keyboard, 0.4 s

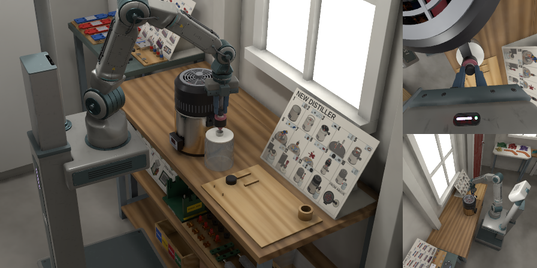R 72 1126 1889, -2 100 -3, 97 3 25, 21. Base. Camera 1363, 0 55 84, 100 0 0

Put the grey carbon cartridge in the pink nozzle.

> f8 x12
